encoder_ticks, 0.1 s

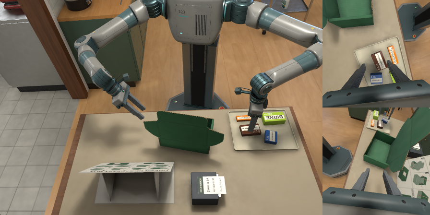R joints 75 45 -70 95 -75 74 -60, 635 -146 174, -2 58 -82, 96 23 14, 51. L joints 93 62 -100 114 -92 83 -34, 536 365 114, 0 0 -100, -100 -8 0, 81. Torso joints 748. Base. Camera 1316 251 1138, -58 -25 -77, -28 96 -10
2896,2556,1252,3128,1190,2894,1366,51,3103,2757,913,3340,1004,2990,1660,81,748,0,0,2048

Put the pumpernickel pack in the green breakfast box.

2896,2556,1252,3128,1189,2895,1365,51,3058,2779,901,3355,962,2952,1818,81,748,0,0,2048
